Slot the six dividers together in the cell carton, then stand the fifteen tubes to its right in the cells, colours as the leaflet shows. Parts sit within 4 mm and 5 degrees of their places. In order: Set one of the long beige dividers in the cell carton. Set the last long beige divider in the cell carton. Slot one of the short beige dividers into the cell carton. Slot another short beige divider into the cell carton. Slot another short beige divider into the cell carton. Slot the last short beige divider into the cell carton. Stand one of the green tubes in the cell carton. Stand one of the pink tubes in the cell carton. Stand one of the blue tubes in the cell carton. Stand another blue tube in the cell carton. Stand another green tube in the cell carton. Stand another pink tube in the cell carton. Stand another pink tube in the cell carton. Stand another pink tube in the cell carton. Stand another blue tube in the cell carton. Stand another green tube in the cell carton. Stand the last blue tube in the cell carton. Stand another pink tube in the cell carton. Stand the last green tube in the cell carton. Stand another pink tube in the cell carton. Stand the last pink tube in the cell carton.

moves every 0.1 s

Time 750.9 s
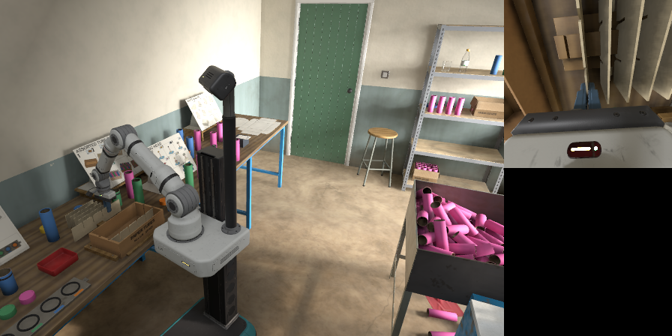C526 R304751624499600500408499539003e358627587

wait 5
R500499500
R500493500
R500484500
R500471500
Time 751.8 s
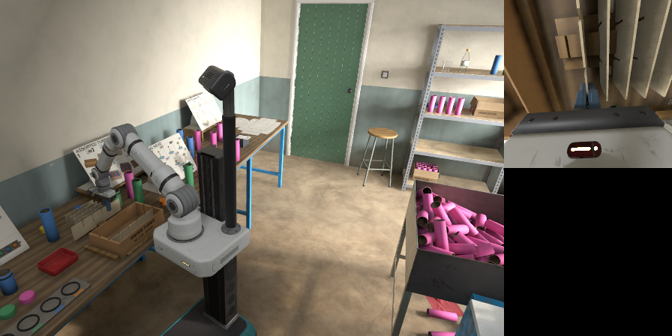C526 R304748624499600500408499539002e359625587

R500461500
R502453499
R505451498
R514462494499500500500
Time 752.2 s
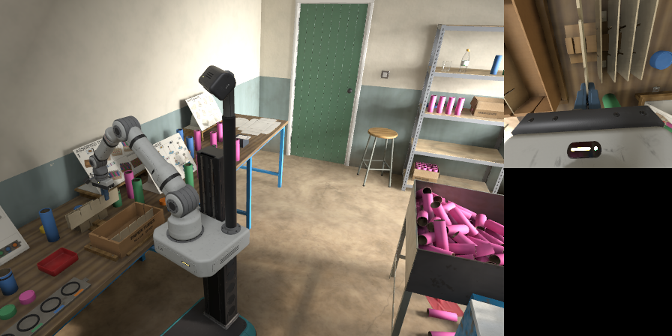C526 R305729624499600501408499539002e366614582

R526476490
R542488484498500500500
R554493480497500501500
R560496478497500501500
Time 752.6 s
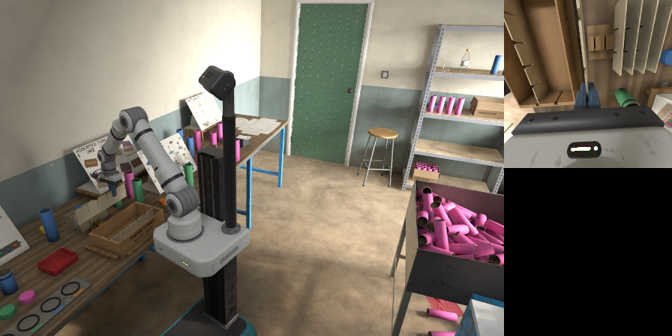C526 R321722618498600498408499539002e378602578

R558498478498500500500
R547505481498500500500
R534511487
R520514493
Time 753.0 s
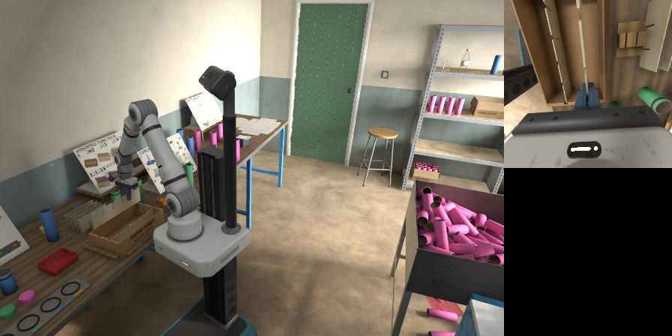C526 R342724610497600495408499539002e389595574

R509513497
R503508499
hold
hold
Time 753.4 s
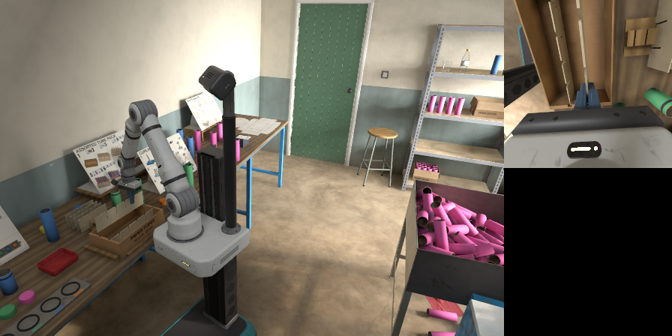C526 R344728609497600495408499539002e388595575

R500500499
hold
hold
R501503501
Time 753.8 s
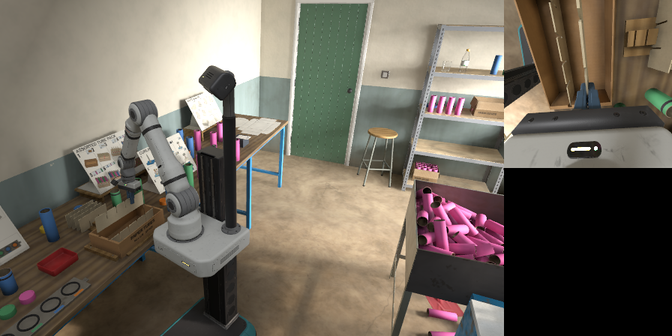C526 R344728609497600495408499539002e388595575

R501506501
R501508501
R501507501
R501505503
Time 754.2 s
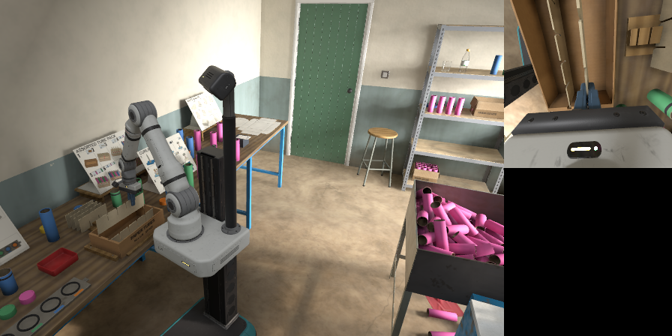C526 R345731610497600495408499539002e387597577

R501502504
R501502502
R500504500502500499500
R500508499503500499500
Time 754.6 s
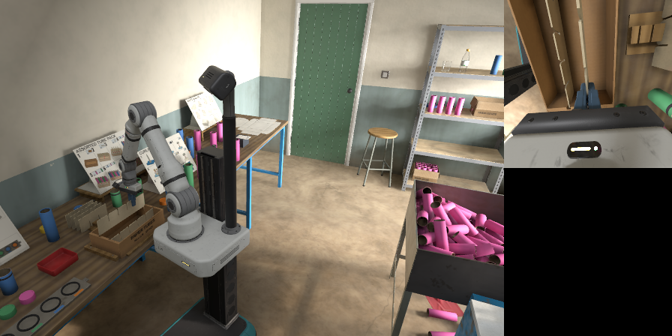C526 R345732610498600497408499539002e386598578

R499510498503500499500
R499514498502500499500
R499517498
R500522499501500500500
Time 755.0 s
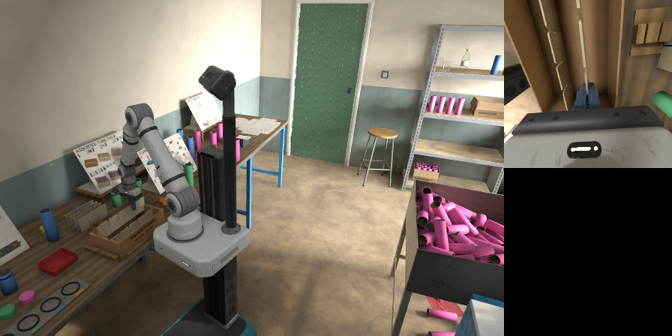C526 R345739610499600499408499539002e382600579

R500524500
R500524499
R500522499
R500518500
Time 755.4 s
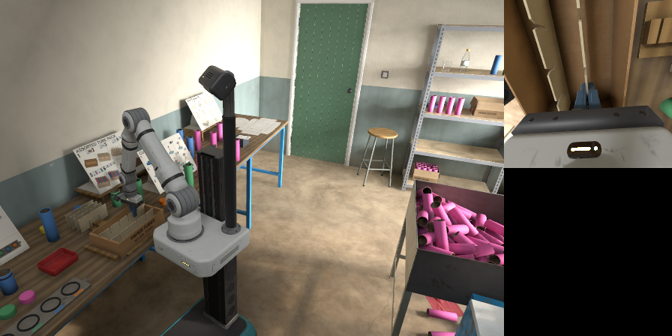C526 R345748609499600500408499539002e377606583

R500513500
R500508500
R500504500
hold
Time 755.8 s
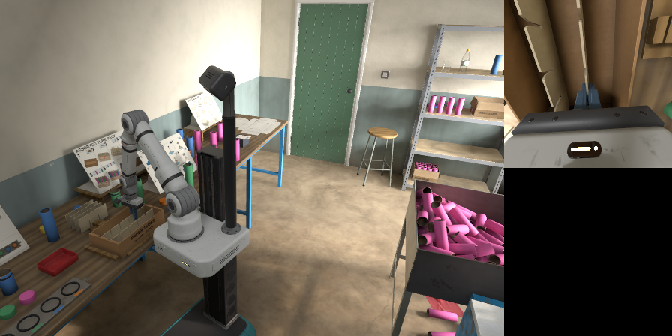C526 R345752610499600500408499539002e375609585

hold
R500500500500500500500
hold
hold
hold
R500500500500500500516
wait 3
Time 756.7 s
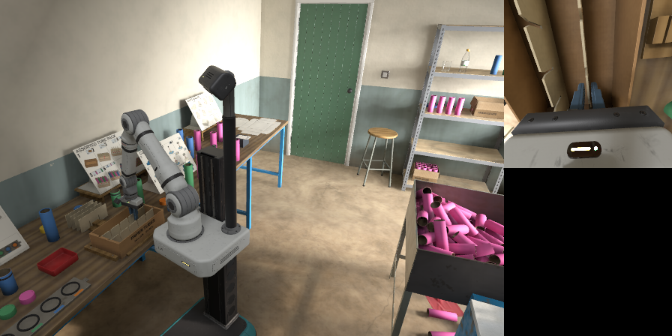C526 R345752610499600501408499539016e375609585

hold
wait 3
R500497500
R500492500
R500482500499500500500
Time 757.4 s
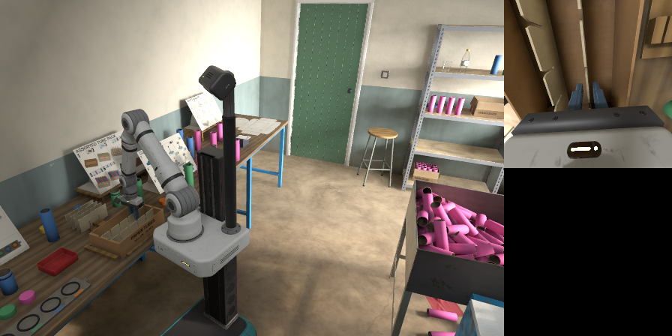C526 R345751610499600500408499539018e375608584

R499468500
R495461500
R487466500
R474477501
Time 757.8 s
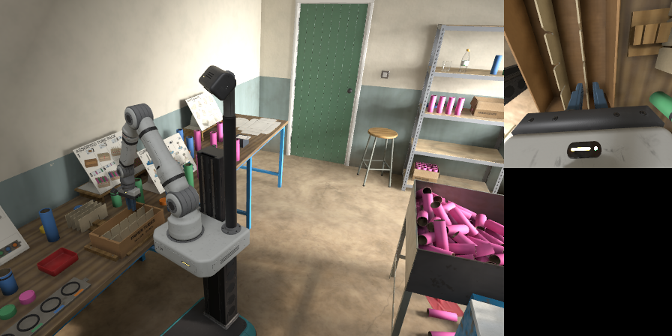C526 R342736610499600500408499539018e382600578

R458487502
R446494502
R438497503
R435497503
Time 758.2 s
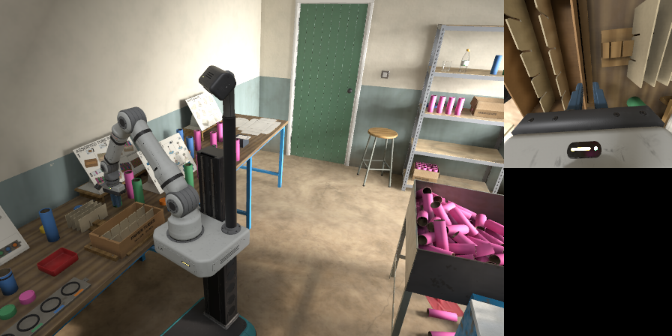C526 R321732610499600500408500539018e373605576

R435497503500501500500
R440500502
R450504502
R464508502
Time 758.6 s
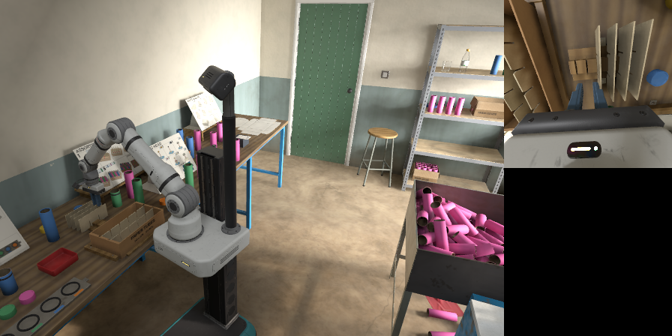C526 R295732611500600500408500540018e360617577

R479511501
R490510501
R497505500
hold
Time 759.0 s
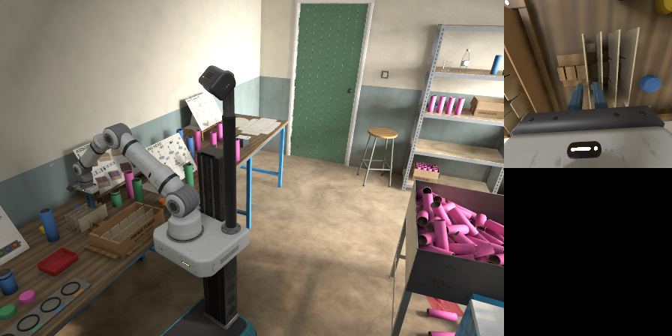C526 R289736611500600500408500540018e356623577

hold
hold
R500506501
R500513500
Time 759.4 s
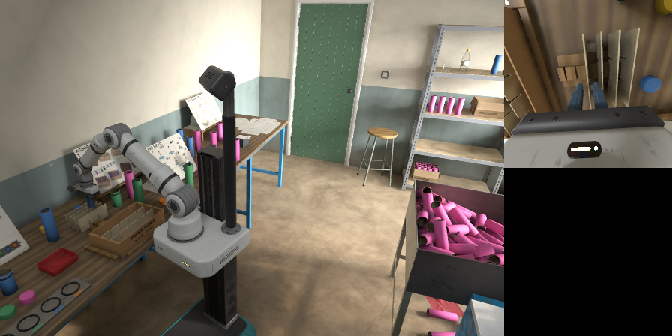C526 R289737611499600500408499540018e356623577

R500522500
R501527500500499500500
R501525500
R500519500
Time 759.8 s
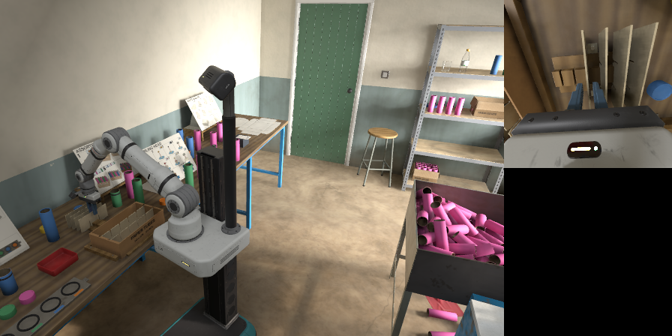C526 R290747611500600500408500539018e353629579

R500512500
R500508500500500500482
R500504500
hold
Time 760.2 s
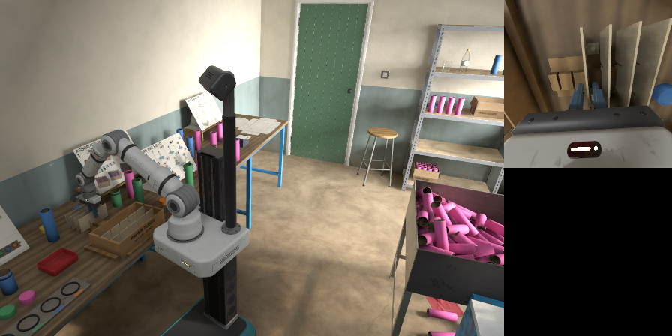C526 R290751611500600500408500539016e351631580

hold
hold
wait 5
R500499500
R500492500
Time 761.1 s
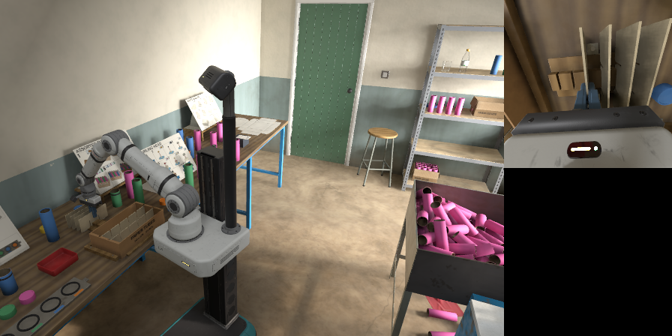C526 R289751611499600500408500539002e351631580

R500483500
R501470500
R501460500
R501452499500501500500
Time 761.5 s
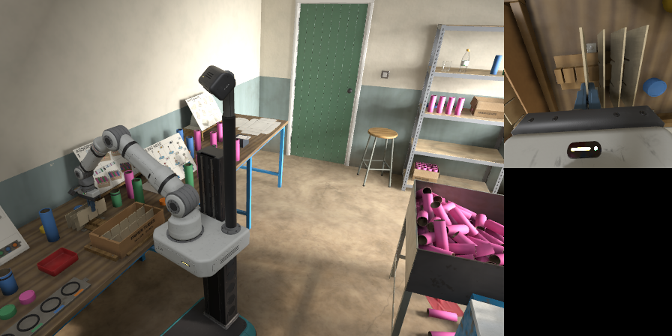C526 R290739611499600500408499539002e355624578

R504451496500503500500
R512463488500508500500
R521478480500514501500
R529489472500523501500
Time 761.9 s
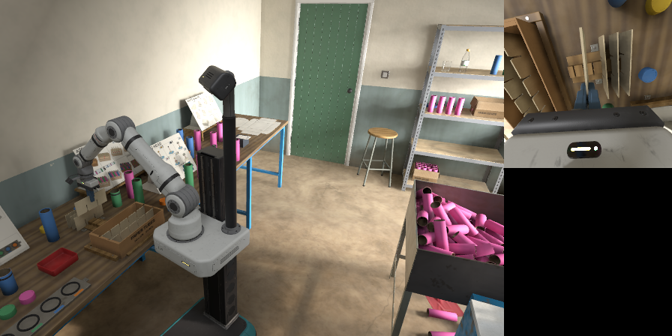C526 R295723607498600500413498550002e363612573

R533495468500531501500
R534498469499534501500
R531498471499535502500
R530498472499535502500
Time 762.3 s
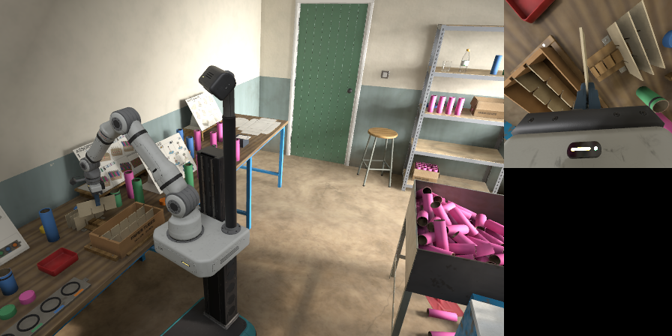C526 R309722594496600501447496585002e373601565

R529498472499535502500
R529498472498535502500
R530498471498535502500
R533498469498535502500
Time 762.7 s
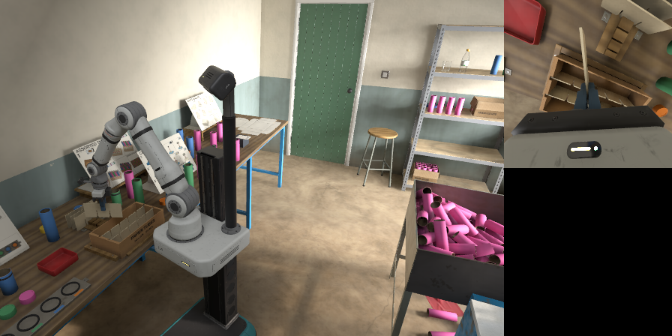C526 R322721582493600503496497600002e382593558

R534499468498533502500
R531504472498526502500
R525510477498519501500
R515514486499511501500
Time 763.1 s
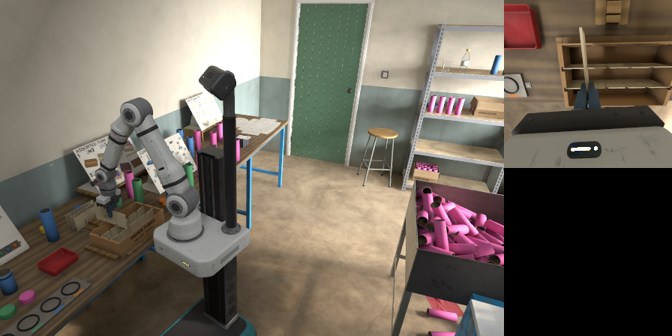C526 R334722571491600503533500595002e390588552

R507514493499504500500
R503509498
hold
hold
